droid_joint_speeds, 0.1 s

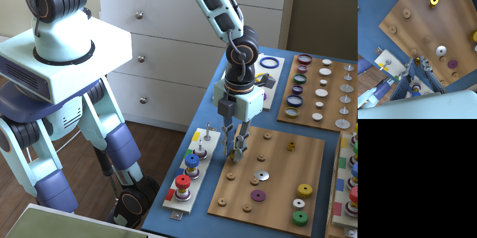R joints 0 39 18 113 -22 31 -52, 467 109 43, 1 0 -100, 100 -9 1, 17. Torso joints 373. Base. Camera 949 -699 873, -49 61 -62, 78 63 0

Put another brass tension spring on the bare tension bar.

[0.07, -0.36, 0.03, 0.12, 0.34, 0.21, 0.31, 0.95, 0.000, 0.000, 0.000, 0.00]
